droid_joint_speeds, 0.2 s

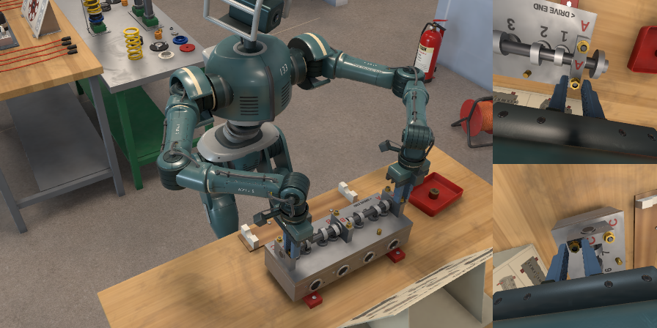R joints 89 33 -86 78 89 -94 137, 547 -186 181, 0 0 -100, -100 4 0, 22. L joints 90 34 -87 78 89 -93 -137, 546 190 180, 0 0 -100, 2 100 0, 22. Torso joints 416. Base. Camera 1218 -687 1162, -67 37 -64, 50 87 -2

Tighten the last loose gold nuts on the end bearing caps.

[0.03, 0.01, 0.00, 0.00, 0.02, -0.02, -1.96, 0.80, 0.07, 0.00, -0.07, 0.00, 0.07, 0.02, 1.96, 0.80, -0.012, 0.000, 0.000, 0.00]
